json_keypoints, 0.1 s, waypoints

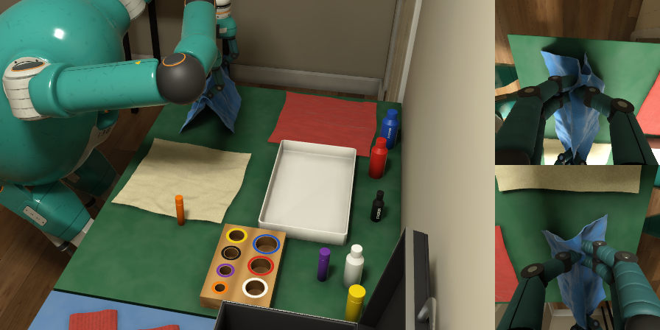R 374 51 93, 0 -2 -100, -100 0 0, 0, tips 0 -3 141, 12 8 144, -12 9 144. L 372 222 92, -1 0 -100, 100 0 -1, 0, tips 0 4 142, 12 -9 145, -12 -8 144. Base. Camera 738 -1136 847, -17 77 -62, 98 21 0
{"right": {"points": [374.2, 52.8, 212.8, 384.5, 50.9, 92.8, 364.5, 50.8, 92.8], "thumb": [0.0, -2.9, 141.3], "index": [11.5, 8.4, 144.1], "middle": [-11.5, 8.5, 144.5]}, "left": {"points": [372.5, 221.4, 212.4, 381.7, 221.6, 92.4, 361.7, 221.6, 92.5], "thumb": [0.0, 3.7, 142.1], "index": [11.5, -8.9, 144.7], "middle": [-11.5, -7.7, 144.3]}, "base": [0.0, 0.0, 0.000]}

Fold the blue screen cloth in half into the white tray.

{"right": {"points": [383.0, 45.7, 235.8, 393.8, 44.4, 115.8, 373.1, 44.3, 115.7], "thumb": [0.0, 0.9, 140.1], "index": [11.5, -2.1, 138.6], "middle": [-11.5, -2.9, 138.8]}, "left": {"points": [382.6, 214.6, 236.5, 391.7, 214.5, 116.5, 371.7, 214.5, 116.6], "thumb": [0.0, -0.8, 140.0], "index": [11.5, 2.3, 139.2], "middle": [-11.5, 2.8, 138.7]}, "base": [0.5, -0.6, 0.000]}
